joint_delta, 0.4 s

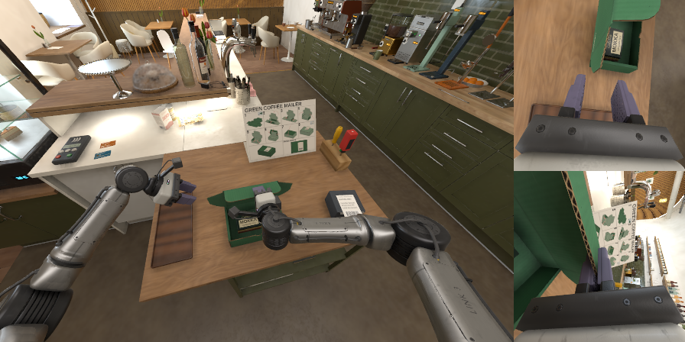R joints 68 29 -90 114 -4 -74 -2, 576 -37 1127, 94 18 -30, 29 5 95, 2. L joints 50 41 -40 91 93 -77 -46, 582 197 1126, 11 -71 -70, -99 -16 0, 39. Torso joints 471. Base. Head -4 49. Camera 238 -6 1618, 66 -5 -75, -7 -100 0

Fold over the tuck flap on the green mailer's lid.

R555490525480721493434528 L500500500501500500500500 B500500500
